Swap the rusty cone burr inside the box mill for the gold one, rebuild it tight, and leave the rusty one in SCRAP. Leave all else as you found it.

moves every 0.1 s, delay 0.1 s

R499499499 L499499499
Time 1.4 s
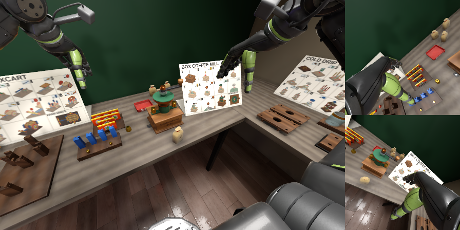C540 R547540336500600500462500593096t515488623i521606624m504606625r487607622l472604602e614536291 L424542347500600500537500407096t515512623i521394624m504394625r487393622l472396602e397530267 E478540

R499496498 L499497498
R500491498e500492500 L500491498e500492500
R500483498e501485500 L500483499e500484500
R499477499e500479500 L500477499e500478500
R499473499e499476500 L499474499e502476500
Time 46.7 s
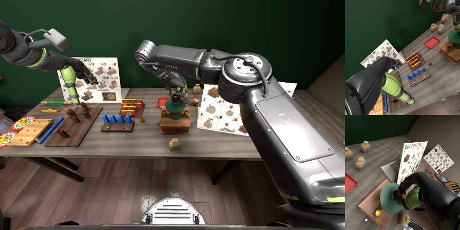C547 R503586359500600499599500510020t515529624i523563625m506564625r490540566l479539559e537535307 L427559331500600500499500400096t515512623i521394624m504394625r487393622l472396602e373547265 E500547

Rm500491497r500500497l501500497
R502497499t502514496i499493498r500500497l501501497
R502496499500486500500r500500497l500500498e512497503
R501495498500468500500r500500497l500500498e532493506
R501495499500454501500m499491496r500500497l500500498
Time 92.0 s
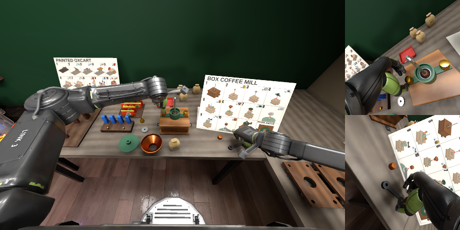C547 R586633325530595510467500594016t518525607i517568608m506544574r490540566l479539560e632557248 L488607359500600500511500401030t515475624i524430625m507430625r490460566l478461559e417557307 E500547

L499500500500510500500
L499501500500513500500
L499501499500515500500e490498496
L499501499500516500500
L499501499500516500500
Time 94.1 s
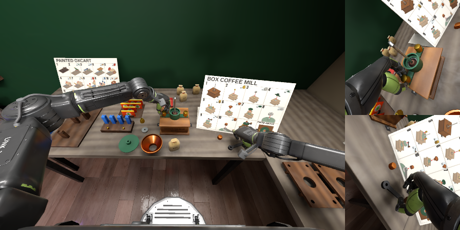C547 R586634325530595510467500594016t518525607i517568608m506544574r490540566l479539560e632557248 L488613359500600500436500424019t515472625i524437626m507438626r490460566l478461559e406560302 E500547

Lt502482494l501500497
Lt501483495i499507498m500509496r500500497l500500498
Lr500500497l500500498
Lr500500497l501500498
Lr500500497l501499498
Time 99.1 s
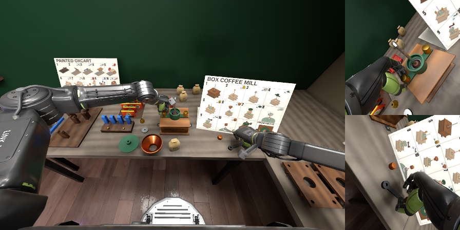C547 R587634325530595510467500594016t518525607i517568608m506544574r490540566l479539560e632556249 L488613359499600500452499412022t514472624i524434625m506436625r490460565l479461559e409553304 E500547

L499498500500507498500t501497500i499500500m500499500
L499499499500484499500t500498500i499501500m500501500e502505502
L499499498500465500500t501492498i499504499m500503499r500499498l500500498
L500499499500452500500t501486496i499508498m500507498r500500497
L500499499501445500500t502485495i499509497m499508497l501500497
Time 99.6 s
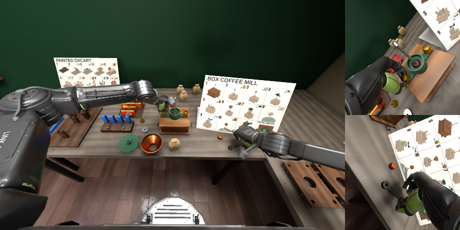C547 R587634325530595510467500594016t518525607i517568608m506544574r490540566l479539560e632557249 L488613359500600499468499405017t514469624i524435625m506437625r490460565l479461559e408554304 E500547

L500499499501442500500t503484495i499509497m499508497r500500497
L500498500500440500500r500500497l501499498e552500516
L500498500500444500500i499508498l500500498
L500498500501452501500r500500497l500500498e546502508
L499498500501469501500t502492498i499504499m500503499r500500499l500500499
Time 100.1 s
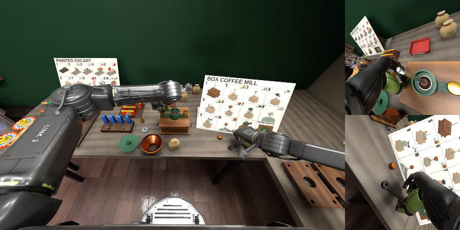C547 R586634325530595510467500594016t518525607i517568608m506544574r490540566l479539560e632557249 L488613359501600500566499425015t513469624i524437625m506439625r491460561l479460555e430556311 E500547

L499498500500490501500t501500500i500499500m500501500r500500501l500500501
L499498500500513500500t501502500i500497500m500498500
L499499500500534500500t501504500i500496500m500496500
L498499499500548500500i500496500m500496500
L498499499500555500500i500498500m500497500e453492488
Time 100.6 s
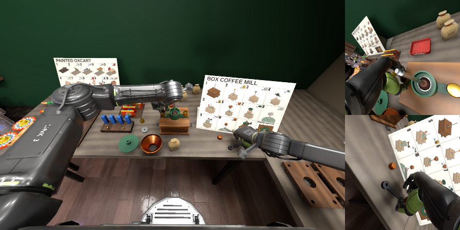C547 R586634325530595510467500594016t518525607i517568608m506544574r490540566l479539560e631557249 L488613359500600500553500415022t514472624i524434625m506436625r491460561l479460556e431556311 E500547

L499499499500557500500t500502500i500499500m500497500r500500502l500500502
L499499499500557499500t501501500
Re501500500 L499499499499554499500t501495500i500504500m501504500r499500504l500501504e468495486
L499499499500547499500t501495500m501504500
L499498500501532499500i500504500m500504500
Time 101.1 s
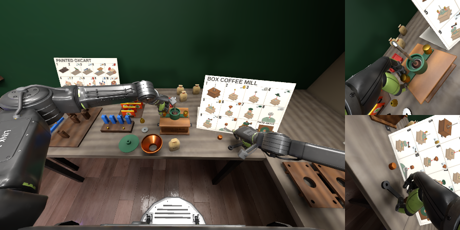C547 R587634325530595510467500594016t518525607i517568608m506544574r490540566l479539560e632556249 L488613359499600499454499411022t514472624i524434625m506435625r490460565l479461559e409553304 E500547

L499498500500511499500t500501500i500505500m500499500
L499499499500489499500t501495499i499502499m500502499l500499499
L500499499500468499500t501488497i499505498m500505498r500499498l501500498e509508506
L500499499500455500500r500500497l501500497
L499499499500447500500t502487496m499505498l501499497
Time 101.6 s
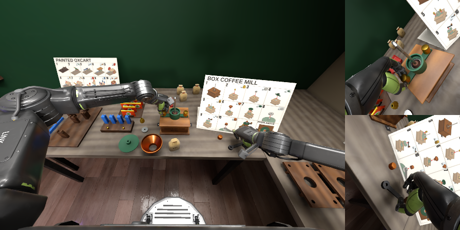C547 R587633325530595510467500594016t518525607i517568608m506544574r490540566l479539560e632556248 L488612359500600499465500406018t514470624i524437625m506437625r490460565l479461559e408554303 E500547

L500498500500442500500t503486496i499506498m499506498r500500497l501500497e542501516
L500498500501440500500t503485495i499507498m500507497r500500497l501500498e551496517
L499498500501443501500m500506498l500500498
L499498500500451501500r500499497l500500498e547503509
L499498499500463501500l500500498
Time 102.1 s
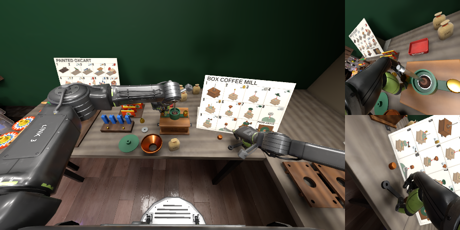C547 R586634325530595510467500594016t518525607i517568608m506544574r490540566l479539560e631556249 L488613359501600500563499423016t514469624i524437625m506438624r490460560l479461555e429555311 E500547

L499498499500480501500
Lr500499498l500499498
Lt503487496i499506498m500505498r500499498
Lt503485496m500506498
L498498500500502500500t502491498i499504499m500504499
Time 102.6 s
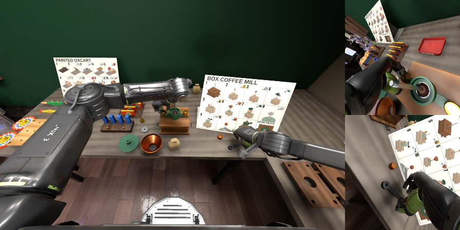C547 R586633325530595510467500594016t518525607i517568608m506544574r490540566l479539560e632556249 L488612358500600500581500441017t514469624i524437625m506438625r490459557l478460552e438556312 E500547

L499498500500505500500t500498500i500501500m500501500r500500501l500500501
L499498500501514500500t500501500i500498500m500498500
L499498500500532499500t500503500i500496500m500496500
L498499500500546499500m500496500e459491493
L498499499500554500500i500498500
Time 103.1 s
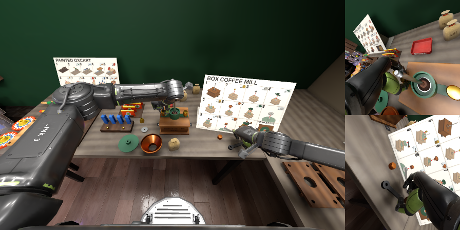C547 R586633325530595510467500594016t518525607i517568608m506544574r490540566l479539560e631556248 L488612359500600500556500417022t514472624i524434625m506435625r490459558l478460553e432555311 E500547

L499499498500557500500
L499499499500557500500t500501499e457499484
L499499499500555499500t501495500i500504500m500504500r500501508l501501507e467493485
L499499499500549499500t501496500
L499499499500537499500m500504500
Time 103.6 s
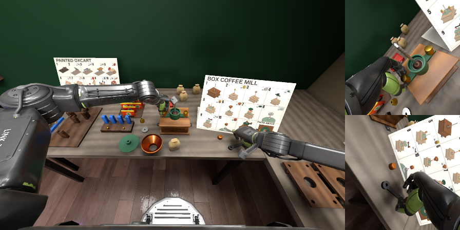C547 R587633325530595510467500594016t518525607i517568608m506544574r490540566l479539560e632556249 L488612359499600500458499409021t515472624i524435625m506435625r490460562l479461556e410552304 E500547

L500497500500516499500t501500500i499500500m501500500
L500498499500493499500t500493498i499503499m500503499r500500499l500500499
L500499499500472499500t501487496i499506498m500505497r500500497l500500497e507507505
L500499499500457499500t501484495i499507498m499507497
L500499499500448500500t502484495i499507498m499508497r500500497l501500497
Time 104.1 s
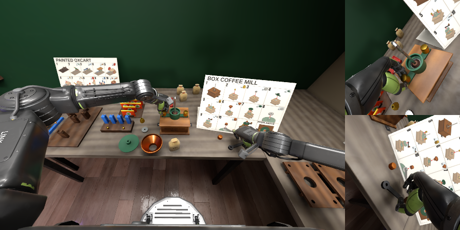C547 R587634325530595510467500594016t518525607i517568608m506544574r490540566l479539560e632557248 L488613359500600499462499408018t514470624i524436625m506437625r490460564l479461558e408554303 E500547

L500498500501443500500r500500497
L500498500501441500500m500507498l501499498e549499517
L500498500501442501500m500506498r500500497l500500498e553496514
L499498500500449501500
L499498500500460501500t503489497i500504499m500504498l500500499
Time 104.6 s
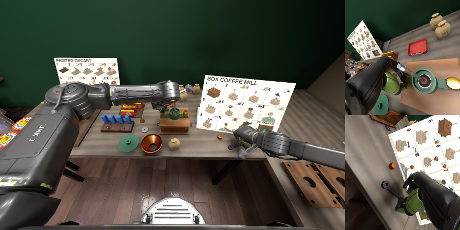C547 R586634325530595510467500594016t518525607i517568608m506544574r490540566l479539560e632556249 L488613359500600500560500420017t513470624i523437625m506438625r490460560l479460554e429555311 E500547

L499498500500481500500t501497500i500501500m500501500r500500501l500500501
L498498499500504500500t500501500i500498500m500499500
L498499500500527500500t501503500i500496500m500497500e478492498
L499499500500543500500t501503500m500497500
L498499499500553500500i500498500
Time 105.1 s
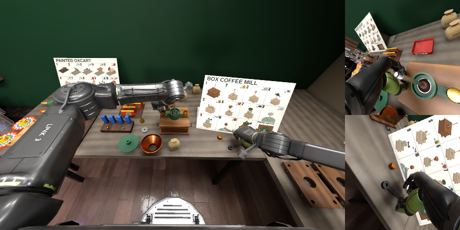C547 R586634325530595510467500594016t518525607i517568608m506544574r490540566l479539560e631556249 L488612359500600500559500419023t513473624i524435625m506436625r491460560l479460555e433555311 E500547

L498499498500557500500m500497500r500500501e452494486
L499499498500558500500i500499500r500500502l500500502
L499499499500556500500t501495500i500503501m500505500r500500506l500501505e465494485
L499500499500550499500m500504500
L499498500500540499500t501495500i500504500m500505500
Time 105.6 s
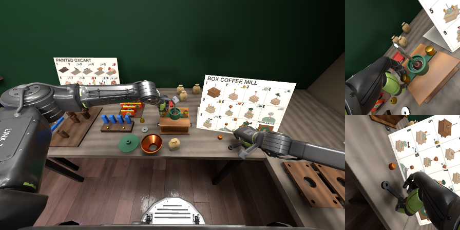C547 R586633325530595510467500594016t518525607i517568608m506544574r490540566l479539560e632556249 L488612359499600500461499408022t514472624i524434625m506435625r491460564l479461558e411552305 E500547

L499499500500520499500t501501500i500501500m500501500
L499499500500498499500t500494499i500503499m500503499r499500499l500499499
L499499499500477499500t500487496i499506498m500505497r500500497l501500497e505507503
L499499498500462500500t500489497i499505498m500504498l501499497
L499499499500451500500t501489497i499505499m500504499r500500497
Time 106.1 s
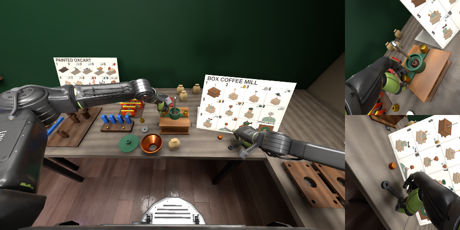C547 R587633325530595510467500594016t518525607i517568608m506544574r490540566l479539560e632556248 L488612359500600499458499409017t514469624i524437625m506438624r490460564l479461558e407552303 E500547

L500498500501444500500t502489496i499507498m500505498r500500497l501500497
L500498500501441500500t502487496m500506498l500500498e547501517
L499498500500441500500t503485495i498507497m500506497r500500497l500500498e552499515
L499498500500447501500i498507498m500506498r500500497l500500498
L499498499500456501500t503487496i499505498m500505498e543503507
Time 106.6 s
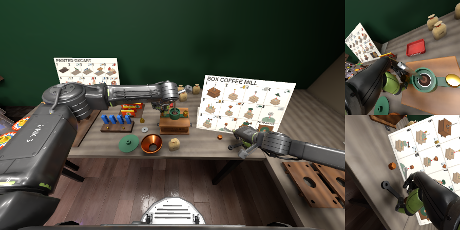C547 R586634325530595510467500594016t518525607i517568608m506544574r490540566l479539560e632556249 L488613359501600500557499418016t513469624i524438625m506439624r491460560l479460554e427555310 E500547

L499498499500476501500t501494499i500502500m500502500r500500501l501500500
L499498499500497500500t500501500i500499500m500499500l500500501
L498498500500520500500t500503500i500497500m500497500
L498498500500540500500t500504500i500496500m500496500l500500501
L498499499500551500500e456491491
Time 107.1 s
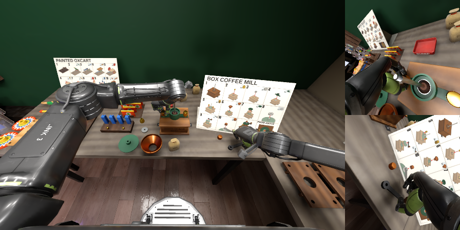C547 R586634325530595510467500594016t518525607i517568608m506544574r490540566l479539560e631556249 L488612359500600500564500423022t513473624i524435625m506436625r491460561l479461554e434555312 E500547

L498500499500556500500m500498500
L499499498499558500500t501501500m500498500r500500502l500500501
L499500498499558500500t502498500i500501500m500502500r499500505l500500505e461496484
L499500499500552499500t502496500i500504500m500504500
L499499500500544499500l500500503e482499491
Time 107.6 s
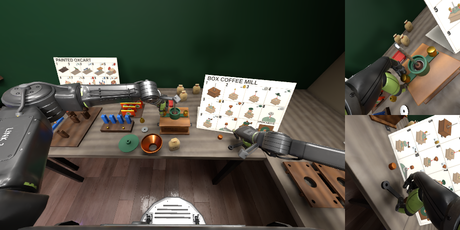C547 R587633325530595510467500594016t518525607i517568608m506544574r490540566l479539560e632556248 L488612359499600499466499406024t514473624i524433625m506434625r490460564l479461558e411551305 E500547

L499498500500527499500t500496500i500504500m500504500
L499499500501505498500i499500500
L499500499500483499500t500497499i499502499m500501499e503507502
L499499498500465500500t501490497i499505498m500503498r500499498l501500498
L500499498500454500500t502485495i499509497m500506497r500500497
